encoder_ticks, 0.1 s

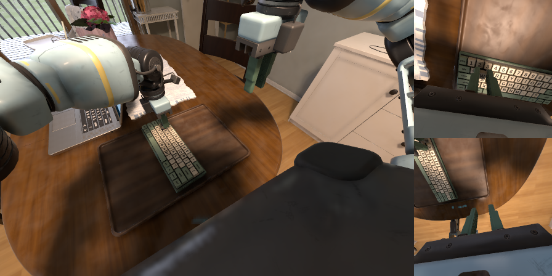R joints 145 58 -79 117 -64 110 -121, 409 -268 258, -1 1 -100, 12 -99 -1, 25. L joints 136 -11 -118 49 -61 77 150, 597 -69 63, 0 0 -100, -99 -11 0, 16. Torso joints 302. Base. Camera 211 -36 430, 53 -29 -79, -48 -88 0
3699,2704,1153,3385,1317,3295,672,25,3600,1917,710,2607,1360,2919,3760,16,302,0,0,2048

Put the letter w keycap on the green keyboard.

3698,2704,1153,3385,1317,3295,672,26,3595,1918,708,2607,1357,2915,3758,11,302,0,0,2048
